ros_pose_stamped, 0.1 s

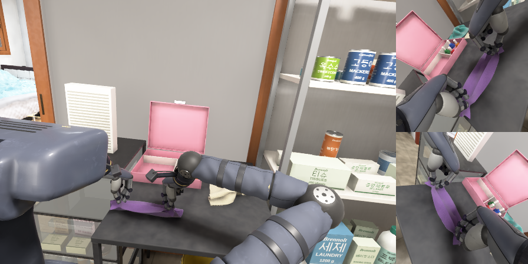R 454 -181 67, -5 -1 -100, 93 37 -5, 0, tips 19 42 122, 25 52 125, 6 43 123, -10 43 56, -22 42 51. L 489 -15 62, -4 3 -100, -79 62 5, 0, tips 16 -38 125, 25 -52 124, 7 -49 126, -10 -43 56, -22 -42 51. Base. Camera -154 -187 545, 94 -10 -33, -7 -99 9
right_pose: {position: {x: 0.4543, y: -0.1809, z: 0.0669}, orientation: {x: -0.559, y: -0.829, z: 0.019, w: 0.016}}
right_gripper: {position: 0.0000}
right_thumb: {thumb_x: 0.0193, thumb_y: 0.0419, thumb_z: 0.1216}
right_index: {index_x: 0.0250, index_y: 0.0520, index_z: 0.1247}
right_middle: {middle_x: 0.0056, middle_y: 0.0426, middle_z: 0.1232}
right_ring: {ring_x: -0.0101, ring_y: 0.0427, ring_z: 0.0560}
right_little: {little_x: -0.0217, little_y: 0.0417, little_z: 0.0512}
left_pose: {position: {x: 0.4894, y: -0.0149, z: 0.0620}, orientation: {x: 0.437, y: -0.899, z: -0.022, w: 0.013}}
left_gripper: {position: 0.0000}
left_thumb: {thumb_x: 0.0158, thumb_y: -0.0383, thumb_z: 0.1245}
left_index: {index_x: 0.0255, index_y: -0.0518, index_z: 0.1244}
left_middle: {middle_x: 0.0071, middle_y: -0.0486, middle_z: 0.1262}
left_ring: {ring_x: -0.0104, ring_y: -0.0431, ring_z: 0.0557}
left_little: {little_x: -0.0220, little_y: -0.0419, little_z: 0.0510}
base: {forward: 0.0000, left: 0.0000, turn_left: 0.000}

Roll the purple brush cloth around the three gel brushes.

right_pose: {position: {x: 0.4624, y: -0.1824, z: 0.0718}, orientation: {x: -0.559, y: -0.829, z: 0.020, w: 0.015}}
right_thumb: {thumb_x: 0.0191, thumb_y: 0.0624, thumb_z: 0.1110}
right_index: {index_x: 0.0199, index_y: 0.0388, index_z: 0.1186}
right_middle: {middle_x: 0.0043, middle_y: 0.0329, middle_z: 0.1165}
right_ring: {ring_x: -0.0106, ring_y: 0.0423, ring_z: 0.0564}
right_little: {little_x: -0.0212, little_y: 0.0413, little_z: 0.0514}
left_pose: {position: {x: 0.4954, y: -0.0159, z: 0.0658}, orientation: {x: 0.437, y: -0.899, z: -0.022, w: 0.012}}
left_thumb: {thumb_x: 0.0189, thumb_y: -0.0694, thumb_z: 0.1091}
left_index: {index_x: 0.0210, index_y: -0.0401, index_z: 0.1191}
left_middle: {middle_x: 0.0037, middle_y: -0.0316, middle_z: 0.1161}
left_ring: {ring_x: -0.0106, ring_y: -0.0428, ring_z: 0.0557}
left_little: {little_x: -0.0213, little_y: -0.0412, little_z: 0.0513}
